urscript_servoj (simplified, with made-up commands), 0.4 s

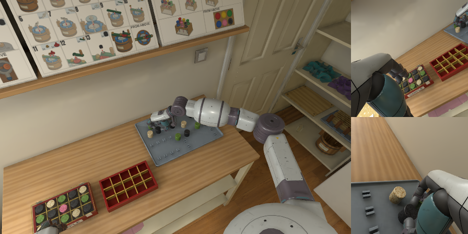R joints 124 34 -93 79 91 -48 0, 921 -61 37, 3 3 -100, 71 70 4, 15, tips 24 33 133, 26 82 135, 8 54 85. L joints 98 115 -28 133 108 -76 30, 426 450 331, 0 -1 -100, -100 -1 0, 119, tips 21 14 152, 30 -130 154, 6 -130 154. Torso joints 324. Base. Camera 199 222 1024, 58 -32 -75, -47 -88 1
right: servoj([2.1668, 0.5914, -1.6262, 1.3702, 1.5881, -0.8291, -0.0064])
right: rq_move(223)
right: set_thumb([0.024, 0.033, 0.133])
right: set_index([0.026, 0.082, 0.135])
right: set_middle([0.008, 0.054, 0.085])
left: servoj([1.7126, 2.0026, -0.4824, 2.3137, 1.8819, -1.3319, 0.5195])
left: rq_move(0)
left: set_thumb([0.021, 0.014, 0.152])
left: set_index([0.030, -0.130, 0.154])
left: set_middle([0.006, -0.130, 0.154])
set_torso([0.324])
set_base([0.000, 0.000, 0.0000])

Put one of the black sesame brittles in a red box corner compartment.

right: servoj([2.2394, 0.5625, -1.6360, 1.4308, 1.5683, -0.8686, 0.1080])
right: rq_move(230)
right: set_thumb([0.024, 0.034, 0.132])
right: set_index([0.027, 0.078, 0.134])
right: set_middle([0.008, 0.055, 0.081])
left: servoj([1.7117, 2.0011, -0.4780, 2.3098, 1.8837, -1.3349, 0.5181])
set_torso([0.322])
set_base([0.000, 0.000, 0.0002])
